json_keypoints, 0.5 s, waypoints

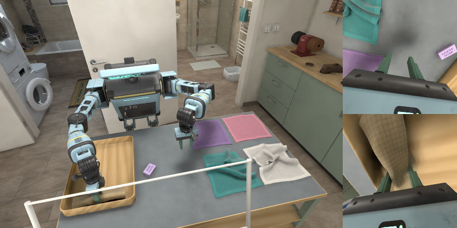R 725 -235 25, 13 -1 -99, -99 1 -13, 43. L 595 235 133, -1 1 -100, -1 -100 -1, 44. Base. Camera 1318 44 910, -79 13 -60, 19 98 -4
{"right": {"points": [709.6, -233.5, 143.6, 755.9, -235.3, 28.6, 693.6, -234.5, 20.6]}, "left": {"points": [595.5, 234.5, 252.8, 594.6, 203.5, 132.6, 595.0, 267.0, 133.0]}, "base": [0.0, 0.0, 0.000]}

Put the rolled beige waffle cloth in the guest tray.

{"right": {"points": [709.4, -235.2, 142.5, 756.0, -236.2, 27.5, 693.5, -235.5, 19.5]}, "left": {"points": [595.5, 233.7, 252.1, 594.0, 202.6, 131.9, 594.3, 266.1, 132.3]}, "base": [0.2, -0.2, 0.000]}
